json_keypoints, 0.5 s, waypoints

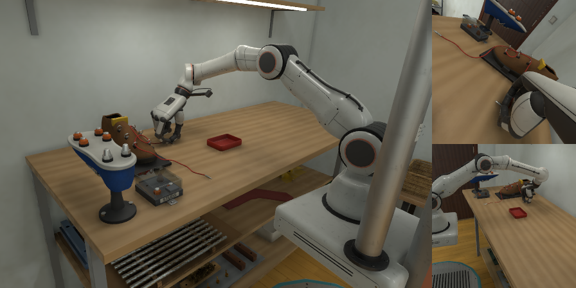R 721 229 0, 1 0 -100, -19 98 0, 0, tips 24 59 154, 26 79 156, 10 64 92, -14 60 81, -31 59 74. Base. Camera -268 726 445, 75 -55 -37, -58 -82 4
{"arm": {"points": [719.7, 228.4, 119.8, 722.6, 219.0, -0.2, 718.8, 238.7, -0.2], "thumb": [24.3, 59.3, 154.0], "index": [26.1, 78.9, 155.8], "middle": [9.5, 63.7, 91.6], "ring": [-13.8, 59.6, 81.5], "little": [-30.6, 58.5, 74.5]}, "base": [0.0, 0.0, 0.000]}

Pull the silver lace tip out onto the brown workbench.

{"arm": {"points": [707.9, 235.3, 118.4, 711.3, 226.2, -1.7, 704.4, 245.0, -1.6], "thumb": [24.3, 60.3, 154.0], "index": [26.2, 77.2, 155.0], "middle": [9.5, 63.7, 91.5], "ring": [-14.3, 59.2, 81.4], "little": [-30.1, 58.2, 75.0]}, "base": [0.0, -0.1, 0.000]}
